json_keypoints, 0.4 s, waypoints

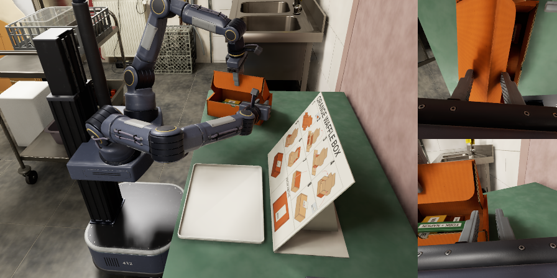R 609 33 120, 31 94 -16, 95 -31 1, 26. L 514 145 168, 7 21 -98, -31 -93 -22, 43. Base. Camera 546 -1113 744, -11 81 -57, 99 11 -4
{"right": {"points": [572.0, -79.5, 138.7, 587.5, 40.2, 119.4, 631.2, 25.7, 119.9]}, "left": {"points": [505.0, 120.5, 285.5, 504.0, 116.1, 161.4, 523.5, 174.7, 175.4]}, "base": [0.0, 0.0, 0.000]}

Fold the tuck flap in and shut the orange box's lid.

{"right": {"points": [578.6, -160.1, 141.5, 604.4, -40.9, 133.5, 646.4, -59.1, 129.4]}, "left": {"points": [499.2, 100.9, 270.5, 502.2, 109.3, 146.7, 521.0, 165.8, 167.0]}}
